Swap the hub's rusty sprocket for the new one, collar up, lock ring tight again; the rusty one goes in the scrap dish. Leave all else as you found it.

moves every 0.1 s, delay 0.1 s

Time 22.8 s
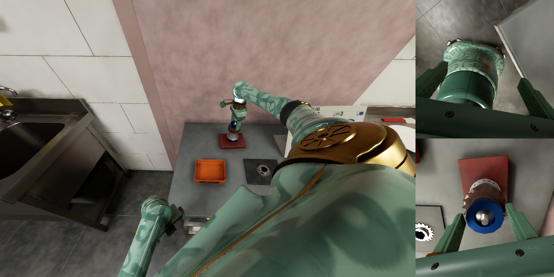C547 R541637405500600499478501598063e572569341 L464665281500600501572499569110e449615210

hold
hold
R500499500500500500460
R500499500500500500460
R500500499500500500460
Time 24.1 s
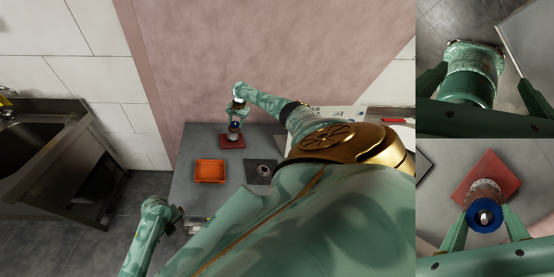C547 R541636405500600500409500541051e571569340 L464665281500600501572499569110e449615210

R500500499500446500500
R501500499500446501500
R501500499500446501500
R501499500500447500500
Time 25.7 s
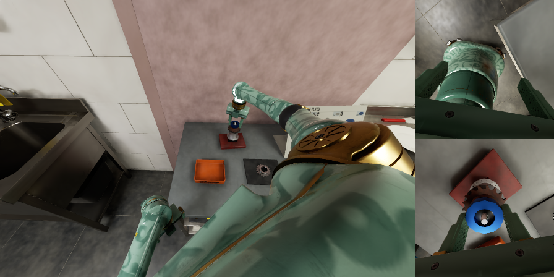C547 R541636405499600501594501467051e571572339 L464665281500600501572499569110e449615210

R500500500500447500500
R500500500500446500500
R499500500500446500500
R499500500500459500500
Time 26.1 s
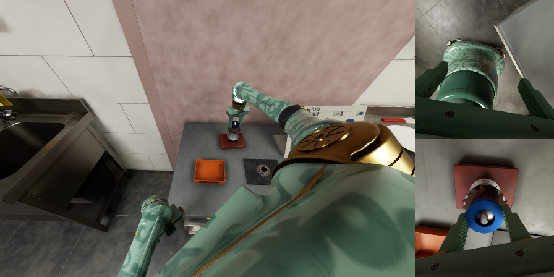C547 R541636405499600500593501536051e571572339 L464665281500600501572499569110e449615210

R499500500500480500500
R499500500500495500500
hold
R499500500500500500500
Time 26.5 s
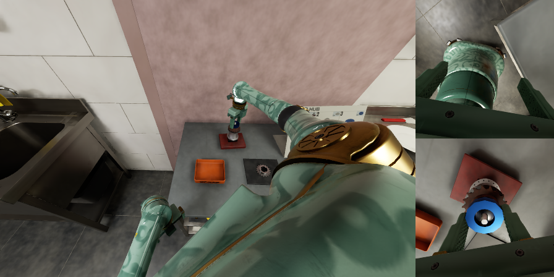C547 R541636405499600500573501568051e571572339 L463665281500600501572499569110e449615210

hold
hold
R498500500500501500512
hold
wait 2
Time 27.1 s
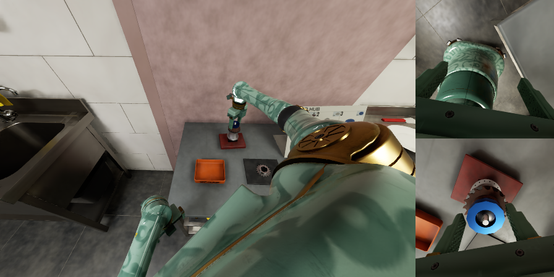C547 R540636405499600500573501568063e571572339 L463665281500600501572499569110e449615210

R501499499500513500500
R501499499500536499500
R501500500500552499500
R500500500500557499500
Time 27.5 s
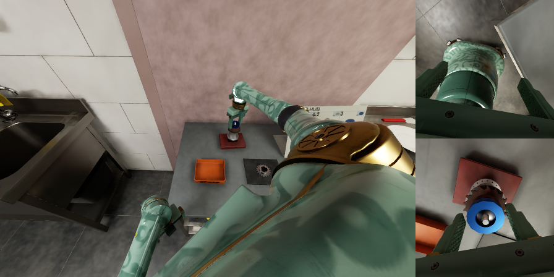C547 R541636405500600500588500548063e571572339 L464665281500600501572499569110e449615210

R500499499500559500500
R500499499500559500500
R500499500500558500500
R500499500500558500500
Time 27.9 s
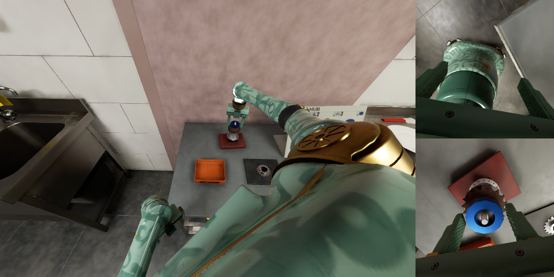C547 R541636405500600500593500464063e571572339 L464665281500600501572499569110e449615210

R500499500500558500500
R500500499500558500500
R500500499500558500500
R500500499500558500500
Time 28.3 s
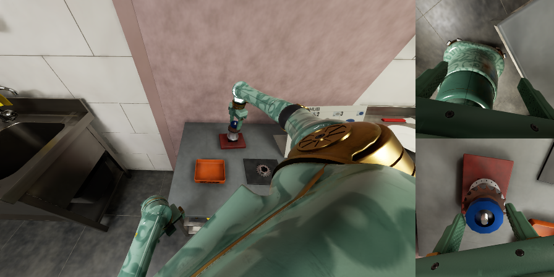C547 R541636405500600500532500405063e571571340 L464665281500600501572499569110e449615210

R500499500500558500500
R500499500500558500500
R500499500500558500500
R500499500500558500500
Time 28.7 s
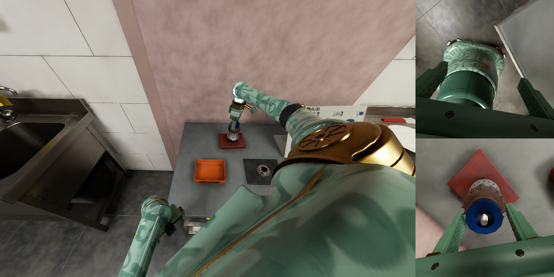C547 R541636405500600501457500409063e572571340 L464665281500600501572499569110e449615210

R500500499500558500500
R500500499500557500500
R500499499500557500500
R500499500500558500500
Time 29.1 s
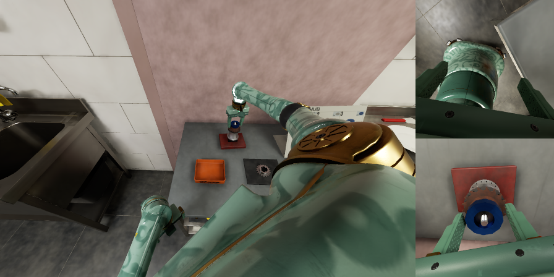C547 R541636405500600501401500485063e572571340 L464665281500600501572499569110e449615210

R500500500500558500500
R500500499500558500500
R501499499500558500500
R501499500500558500500
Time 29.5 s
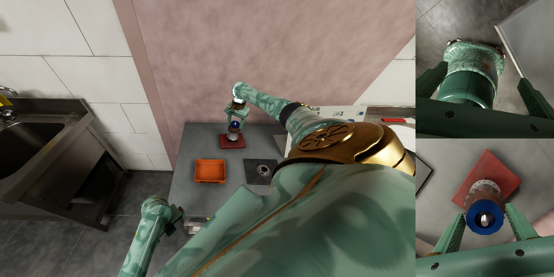C547 R541636405500600500418500557063e571570340 L464665281500600501572499569110e449615210

R500499500500545500500
R499500500500522500500
hold
hold
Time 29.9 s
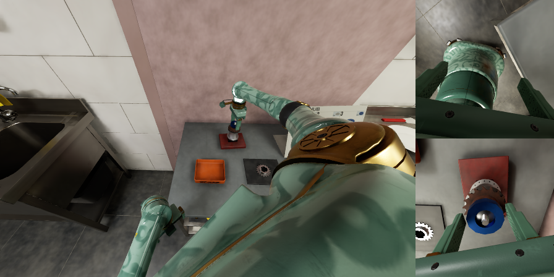C547 R541636405500600500478500598063e571570340 L464665281500600501572499569110e449615210

R501499499
hold
hold
R500500500500500500492
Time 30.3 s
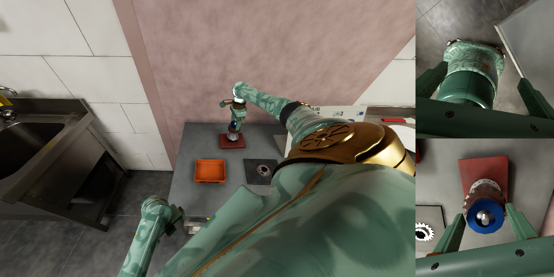C547 R541636405500600500478500598063e572570340 L464665281500600501572499569110e449615210

R501499500500499500500
R501499500500498500460
R501499500500499500460
R501500499500500500490
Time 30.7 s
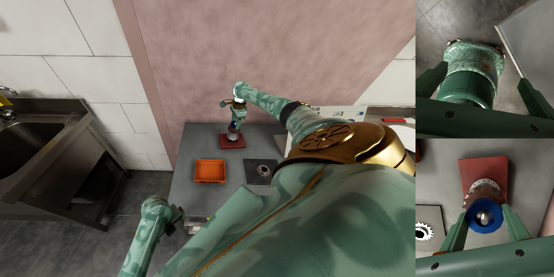C547 R541636405500600500477500597052e571569340 L464665281500600501572499569110e450615210

R501500499500500500490
R501500499500488500490
R501500499500467500500
R501500499500452500500
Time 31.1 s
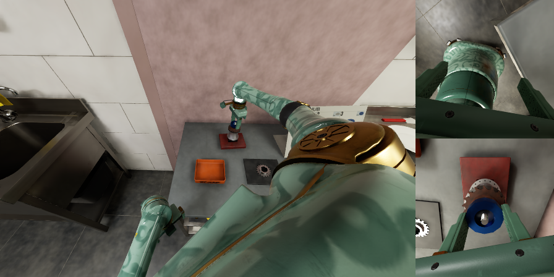C547 R541636405500600500470500595051e572570340 L464665281500600501572499569110e450615210

R501499499500447500500
R501499499500446500500
R500499499500445500500
R500499499500446500500
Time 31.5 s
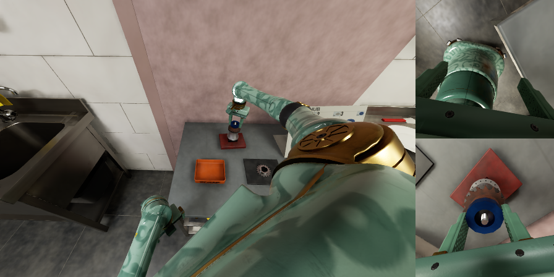C547 R541636405500600500408500540051e572570340 L464665281500600501572499569110e450615209

R501500499500446500500
R501500500500446500500
R501500500499446500500
R501500500499446500500
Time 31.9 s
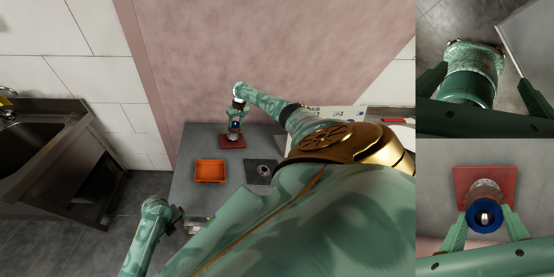C547 R541636405500600501408501462051e571571340 L464665281500600501572499569110e450615210

R501500500499446500500
R501500500500447501500
R501500500500446501500
R500500499500446500500
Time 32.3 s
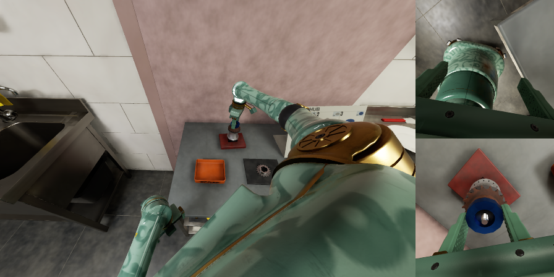C547 R541636405500600501454501411051e571571340 L464665281500600501572499569110e450615210

R500500500500447500500
R500500500500446500500
R500500500500446500500
R500500500500446500500
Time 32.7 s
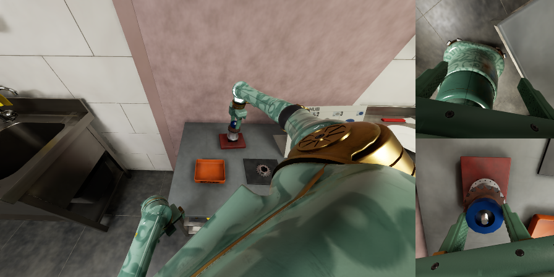C547 R541636405499600501542501409051e571572340 L464665281500600501572499569110e450615210

R500500500500447500500
R500500500500447500500
R500500500500446500500
R500499500500446500500
